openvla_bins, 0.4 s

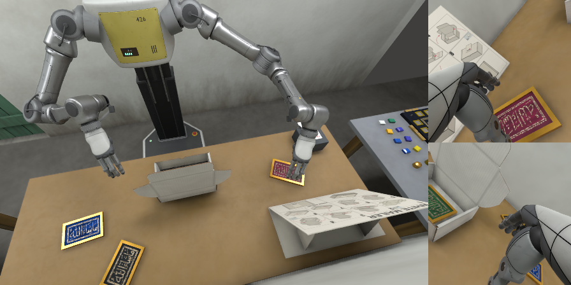R -388 72 809, 4 61 79, 46 69 -56, 104, tips 9 -11 133, 25 113 135, 7 113 135, -11 113 131. L 339 92 889, 0 57 82, 28 -79 55, 104, tips 9 11 133, 25 -114 134, 6 -114 135, -11 -114 131. Base. Camera 877, 0 -55 -83

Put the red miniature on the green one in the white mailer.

128 128 128 128 128 128 255 128 128 128 128 128 128 128 128 128 128 128 128 129 154 165 128 130 132 254 128 129 128 128 128 128 128 128 128 128 128 128 128 128 128
